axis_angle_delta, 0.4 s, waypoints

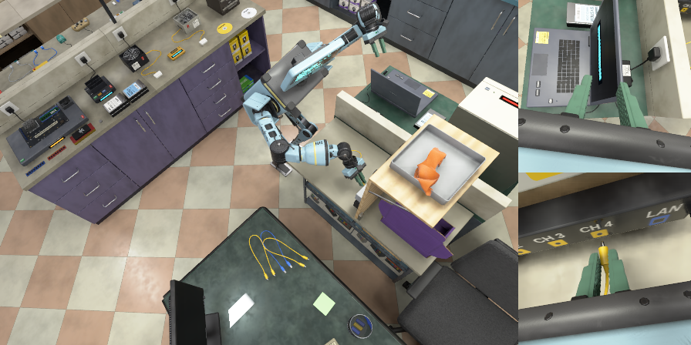R 756 -241 166, 65 -5 -75, -9 -100 -1, 12. L 440 325 404, 64 -19 -74, -29 -96 -1, 34. Base. Camera 990 -953 1677, -40 25 -88, 73 67 -14

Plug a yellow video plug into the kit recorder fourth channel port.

right position: 0.9 0.1 0.1; rotation: 0.02 -0.02 1.00 0.5; gripper: 0.0
left rotation: 0.21 0.61 0.76 0.2
base: 0.0 0.0 0.0
